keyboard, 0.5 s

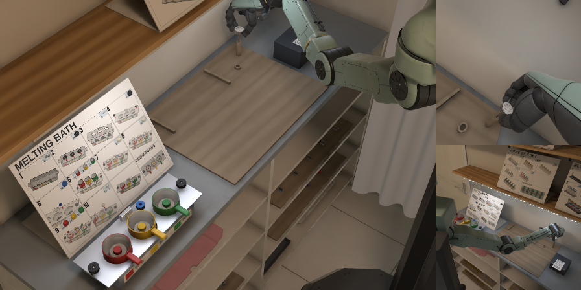R 72 1300 1785, -14 98 11, -79 -18 59, 28, tips 19 31 149, 31 77 150, 8 79 150, -13 49 72. Base. Camera 1422, 0 72 69, 100 0 0

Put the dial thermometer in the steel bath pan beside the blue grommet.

> a25 r33 s64 x15 ring 0 0 -2
